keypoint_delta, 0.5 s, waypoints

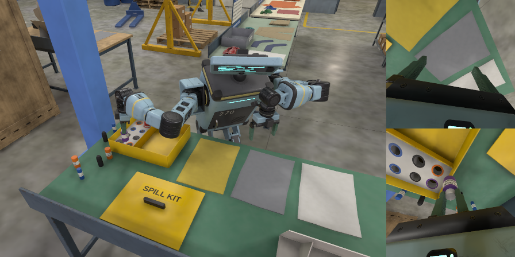R -384 808 1094, -18 98 -5, 32 1 -95, 23. L 325 749 962, 0 100 0, 96 0 29, 110. Base. Camera 996, -1 59 81, 100 1 0

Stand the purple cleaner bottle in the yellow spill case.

R449515558506500505487500513 L500500500500500500500500500 B500500500
